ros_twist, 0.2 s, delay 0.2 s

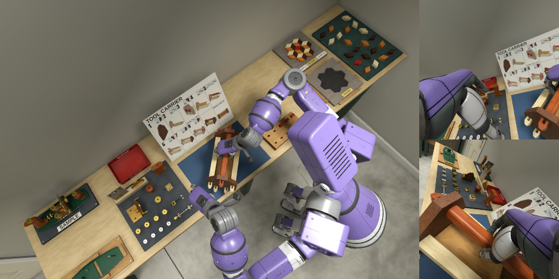R 502 -5 160, 0 -1 -100, 93 36 -1, 17, tips 19 32 125, 23 66 124, 3 64 122, -10 40 66. L 501 220 323, 11 -18 -98, -97 18 -14, 60, tips 15 4 124, 15 -98 125, 6 -43 74, -10 -40 66. Base. Camera 337 340 1349, 21 -30 -93, -91 -40 -8

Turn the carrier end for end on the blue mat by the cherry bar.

right_twist: {linear: {x: -0.003, y: 0.005, z: 0.000}, angular: {x: -0.03, y: 0.01, z: 0.86}}
right_gripper: {position: 0.002}
right_thumb: {thumb_x: 0.000, thumb_y: 0.000, thumb_z: 0.000}
right_index: {index_x: 0.000, index_y: 0.000, index_z: 0.000}
right_middle: {middle_x: 0.000, middle_y: 0.000, middle_z: 0.000}
right_ring: {ring_x: 0.000, ring_y: 0.000, ring_z: 0.000}
left_twist: {linear: {x: 0.000, y: 0.000, z: 0.000}, angular: {x: 0.00, y: 0.00, z: 0.00}}
left_gripper: {position: 0.059}
left_thumb: {thumb_x: 0.000, thumb_y: 0.000, thumb_z: 0.000}
left_index: {index_x: 0.000, index_y: 0.000, index_z: 0.000}
left_middle: {middle_x: 0.000, middle_y: 0.000, middle_z: 0.000}
left_ring: {ring_x: 0.000, ring_y: 0.000, ring_z: 0.000}
cmd_vel: {linear: {x: 0.000, y: 0.000}, angular: {z: 0.00}}
